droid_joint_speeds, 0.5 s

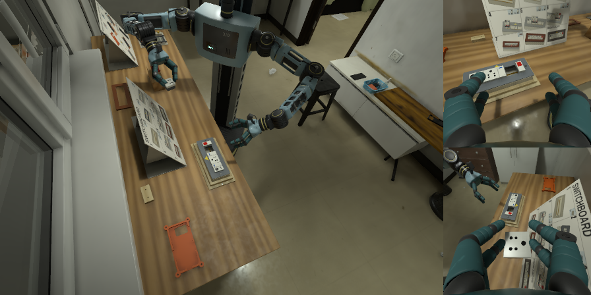R joints 79 60 -63 119 96 -57 90, 493 -82 319, 39 68 -62, 85 -52 -4, 36, tips 19 -26 131, 19 26 131, -19 27 131, -19 -27 131. L joints 58 78 -72 97 138 -47 15, 516 261 151, 36 -76 -54, -91 -42 0, 99, tips 19 58 131, 19 -58 131, -19 -58 131, -19 58 131. Torso joints 637. Base. Camera 1147 390 933, -56 -16 -81, -39 92 9

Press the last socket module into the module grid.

[0.26, -0.05, -0.26, -0.05, 0.02, 0.02, 0.07, 0.67, 0.000, 0.000, 0.000, 0.000, 0.000, 0.000, 0.000, -0.002, -0.002, 0.000, 0.000, -0.002, 0.06, 0.00, -0.07, 0.00, 0.02, 0.01, -0.02, 0.11, 0.000, 0.000, 0.000, 0.000, 0.000, 0.000, 0.000, 0.000, 0.000, 0.000, 0.000, 0.000, 0.001, 0.000, 0.000, 0.000]
